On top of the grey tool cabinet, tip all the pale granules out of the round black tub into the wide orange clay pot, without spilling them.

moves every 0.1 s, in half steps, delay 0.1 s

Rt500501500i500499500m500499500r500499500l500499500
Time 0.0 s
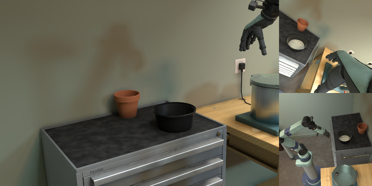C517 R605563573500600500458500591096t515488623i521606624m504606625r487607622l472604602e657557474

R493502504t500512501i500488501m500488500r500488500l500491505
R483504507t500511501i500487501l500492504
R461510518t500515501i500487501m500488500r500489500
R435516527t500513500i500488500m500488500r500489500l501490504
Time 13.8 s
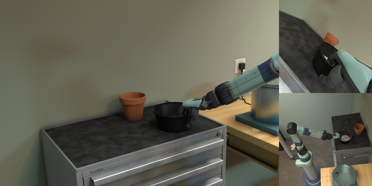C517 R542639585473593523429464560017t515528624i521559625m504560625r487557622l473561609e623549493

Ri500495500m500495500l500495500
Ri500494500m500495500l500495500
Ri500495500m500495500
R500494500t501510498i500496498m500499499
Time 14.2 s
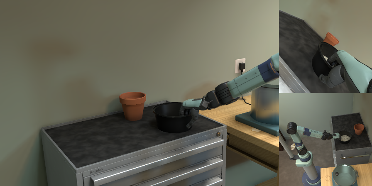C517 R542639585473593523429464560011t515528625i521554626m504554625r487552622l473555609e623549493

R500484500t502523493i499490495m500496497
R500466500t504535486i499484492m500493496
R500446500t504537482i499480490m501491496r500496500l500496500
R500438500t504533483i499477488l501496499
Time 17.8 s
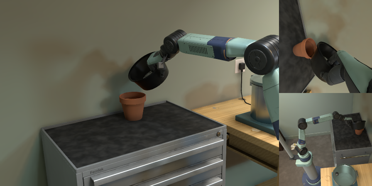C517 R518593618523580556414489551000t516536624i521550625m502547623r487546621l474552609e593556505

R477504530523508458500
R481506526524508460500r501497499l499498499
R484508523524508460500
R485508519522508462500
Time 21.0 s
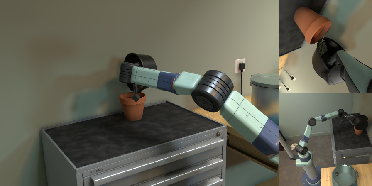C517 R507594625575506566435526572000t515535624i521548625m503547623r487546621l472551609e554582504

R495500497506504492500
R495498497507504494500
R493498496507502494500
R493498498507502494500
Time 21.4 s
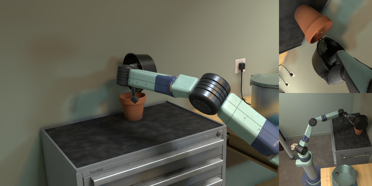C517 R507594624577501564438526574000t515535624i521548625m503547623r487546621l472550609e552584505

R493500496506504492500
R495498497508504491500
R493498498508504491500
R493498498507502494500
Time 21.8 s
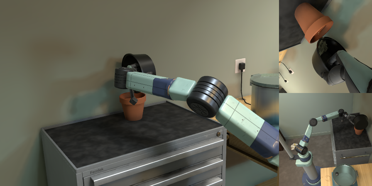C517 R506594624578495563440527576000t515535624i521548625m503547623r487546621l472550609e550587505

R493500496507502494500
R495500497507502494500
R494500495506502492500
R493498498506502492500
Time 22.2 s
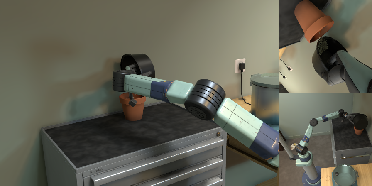C517 R505593623578490562442526577000t515535624i521548625m503547623r487546621l472550609e548589504

R493498496506502492500
R493498496506502492500
R493498496506502492500
R493498496506500492500
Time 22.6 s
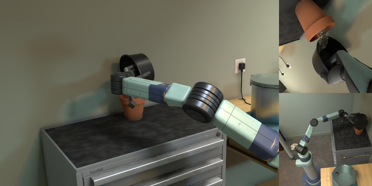C517 R503593622578485560444527579000t515535624i521548625m503547623r487546621l472550609e547591504

R493500496506500492500
R494500495506500492500
R493500496506500492500t498535482m503490494
R495500497506500492500
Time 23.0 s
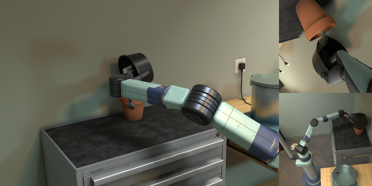C517 R502593622578479560446527580000t515535624i521548625m503547623r487546621l472550609e546593504

R493500498506500492500
R493500496506500492500
R493500496506500492500
R492500494506500492500
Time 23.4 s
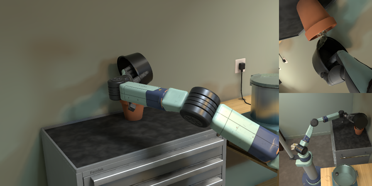C517 R501593621576474559447527580000t515535624i521548625m503547623r487546621l472550609e545594503

R493500496507500490500
R492500494507500490500
R490502495507500488500
R490502493509500487500
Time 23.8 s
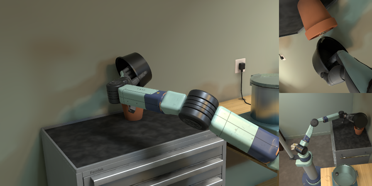C517 R500592620575468558449527581000t515535624i521548625m503547623r487546621l472550609e543596502

R488502493510500485500
R487502491512500484500
R487504491510500485500
R490504493508500485500
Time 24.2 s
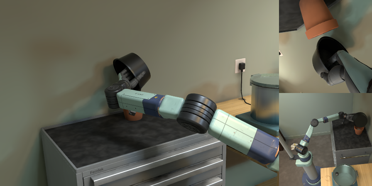C517 R498592619572459556451527583000t515535624i521548625m503547623r487546621l472550609e542599501

R493504496507500490500
R495500497
R498500499
hold
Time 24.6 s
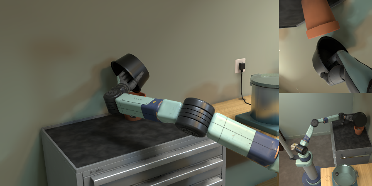C517 R496593618569452554452527584000t515535624i521548625m503547623r487546621l472550609e540601500

R500500500500500500500
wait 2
R506490498499500502500
R512482497495500506500
R521474492490500515500
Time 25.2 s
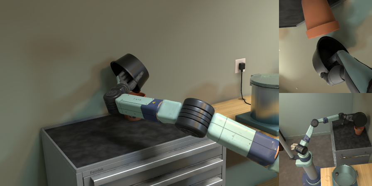C517 R496592618569452554452527584000t515535624i521548625m503547623r487546621l472550609e540601500

R526472488484500525500
R533474486479500535500
R537480485476502540500
R543488483475502543500
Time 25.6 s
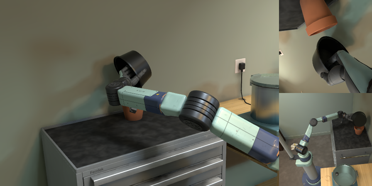C517 R500589616574464557449527582000t515535624i521548625m503547623r487546621l472550609e544594499

R544494481475502543500
R548498478475502543500
R547504476475502543500
R548510473473502543500
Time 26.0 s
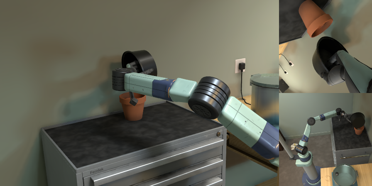C517 R508588614579491560444526578000t515535624i521548624m503547623r487546621l472550609e552584497

R548514473473500543500e560438478
R550518473473500543500t498536481i498478488m502491495l499499500e567438478
R552522472475500543500
R552524470475498543500
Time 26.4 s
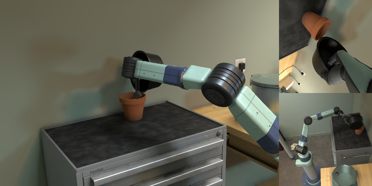C517 R515592610579519559438524575000t515535624i521548625m503547623r487546621l472550609e561573494

R552528470475498543500i499479488m501493496l499498500
R549532469475496543500
R549534469475496543500i499479488m500495496
R549536469475494543500m499497498l500498499
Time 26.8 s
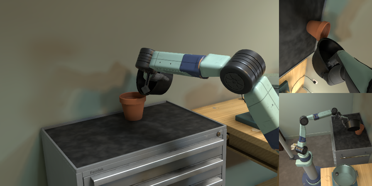C517 R523597605570545555432519571000t515535624i520548624m506547623r487546621l472550610e575563491

R547538470476494545500
R545540468476492545500m500494497
R545542468477494544500
R543544469477494544500
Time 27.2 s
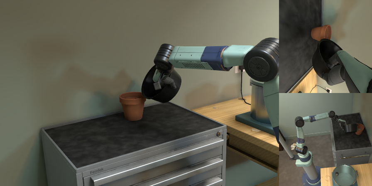C517 R531604600555567550426511566000t515536624i520549625m505548623r487546621l472550609e592555490

R540546472479494544500m500493496
R536546473480494545500
R534546473480494545500
R532548474480494545500m502490494
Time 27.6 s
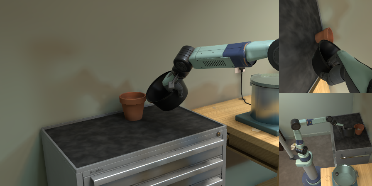C517 R536612594534584542422501563000t515536624i520549625m503547623r487546621l472550609e608551491

R528548475480494545500
R524550476480496545500
R521548479480496545500i499477487m501493495
R515548481479498544500m500494496
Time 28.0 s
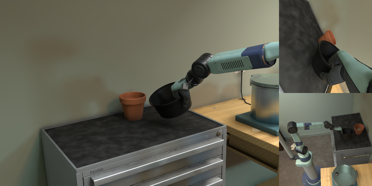C517 R540621590510594532422488561000t515536624i520549625m505547623r487545621l472550609e621549492

R513546486481498541500m500495497r501498499l501498499
R509546487483500536500m499496498
R508548491486500531500m500493496
R505548494490500524500
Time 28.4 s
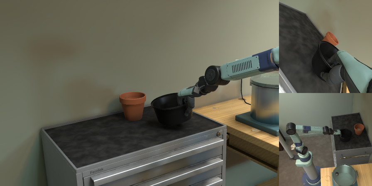C517 R541629587488597521425477562000t515536624i520549625m505547623r488545621l473550609e625549492

R504546499
R502540501m503489493
R500532500
R500520500
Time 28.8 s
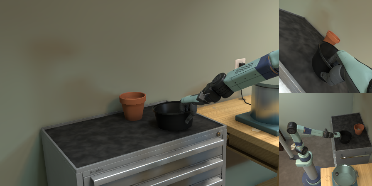C517 R542636586478596517427473563000t515536624i520550625m503547623r488545621l472550609e621549492

Rm502491494l500499500
R500504500
hold
hold
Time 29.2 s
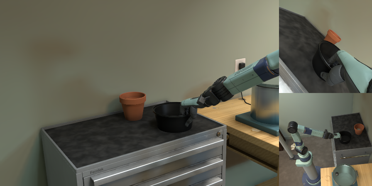C517 R542639586478596517427472563000t515536624i520549625m503547623r488545621l473549609e619549492

hold
Rt498526489i499482491m502492495r500499500
Rt499509497i500494498m501498499
Rt500499500i500501500m500501500r500501500l500501500
Rt500497500i500503500m499503500r500504500l499504500
Rt499496500i500506500m499505500r500505500l501504500
Rt499489500i500516501m499516501r499518500l499516500
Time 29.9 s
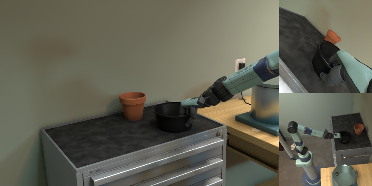C517 R542639586478596517427472563002t516533624i520552625m503549623r488547621l473551609e619549492

Ri500516499r500517501l499513500
Rt500497501i500510500m501512502r500512500l499512500
Rt500502500r500506500l500506500
Ri501499500m502502501
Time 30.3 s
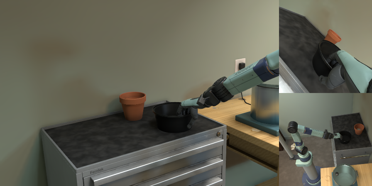C517 R542639586478596517427472563025t515525624i520567625m503564625r487564621l472566609e619549492

R500498500t500496500i501504500m501507500r500508500l500508500
R499490498t500488500i500511500m501513500r500512501l500513500
R501480496t500489500i500511500r500511500
R505460488m500507500r500507500
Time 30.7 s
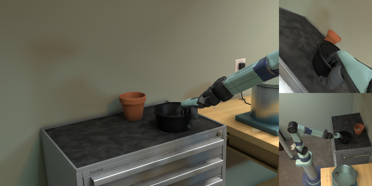C517 R542638586478596517427472563038t515521624i521573625m504574625r487574622l472576610e619549492

R510440483
R514416475
R518402470
R523392464500502500500
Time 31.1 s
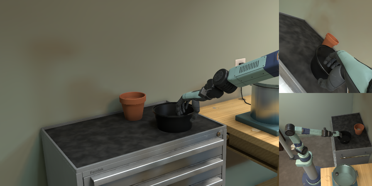C517 R543629582478596517427472563047t515516624i521578625m504578625r487578621l472580609e630549491

R528390459
R528398454
R527412457
R521436465
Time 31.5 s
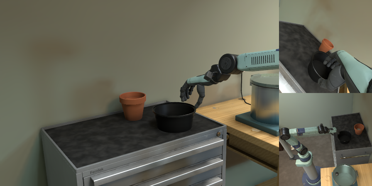C517 R547612576478596517428472563047t515516624i521578625m504578625r487578621l472580609e645551485

R515456473
hold
R504490493
hold
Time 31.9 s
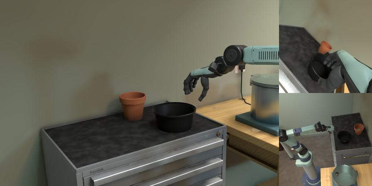C517 R550604572478596517428472563047t515516624i521578625m504578625r487578621l472580609e651553481

hold
hold
hold
hold
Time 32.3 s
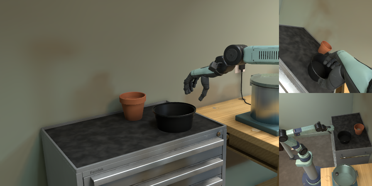C517 R550604572478596517428472563047t515516624i521578625m504578625r487578621l472580609e651554481

hold
hold
hold
hold
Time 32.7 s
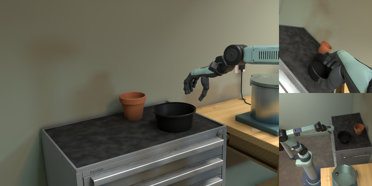C517 R550604572478596517428472563047t515516624i521578625m504578625r487578621l472580609e651554481

done
